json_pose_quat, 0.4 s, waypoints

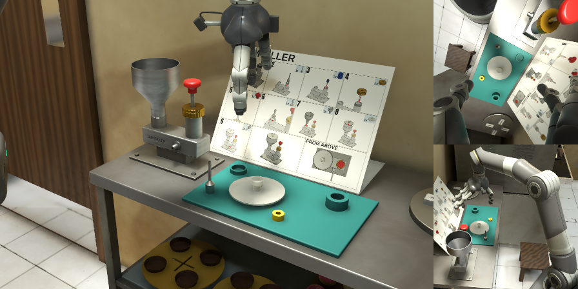R 663 -109 250, 5 3 -100, 54 84 5, 135, tips 0 -80 176, 30 124 157, 0 79 178, -30 124 157. Base. Camera 261 -991 562, 32 85 -41, 93 -36 -1
{"arm": {"position": [0.663, -0.109, 0.250], "rotation": [0.018, 0.280, 0.959, 0.022], "gripper": 0.135, "thumb": [0.000, -0.080, 0.176], "index": [0.030, 0.124, 0.157], "middle": [0.000, 0.079, 0.178], "ring": [-0.030, 0.124, 0.157]}, "base": [0.000, 0.000, 0.000]}

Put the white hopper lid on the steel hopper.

{"arm": {"position": [0.678, -0.140, 0.215], "rotation": [0.008, 0.281, 0.959, 0.025], "gripper": 0.136}}
